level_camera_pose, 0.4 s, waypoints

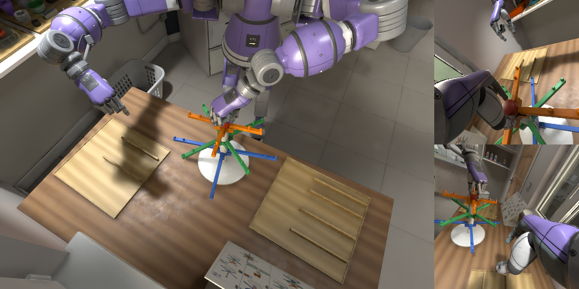R -303 602 497, 25 97 7, 63 -10 -77, 29, tips 15 16 125, 15 77 125, 6 43 74, -10 40 66. L 15 629 461, 0 100 -1, 96 0 30, 25, tips 15 -19 124, 15 -74 126, 6 -44 70, -10 -41 61. Base. Camera 918, -1 86 51, 100 1 0
R424650374525597507563490423029t500500500i500500500m500500500r500500500 L504657365500600499596500530025t500500500i500500500m500500500r500500500 B500500500

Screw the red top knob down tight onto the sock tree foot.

R424651374525597507563490423029i500501500m500501500 L504654365501600499578500563025i500501500m500500504r500501505
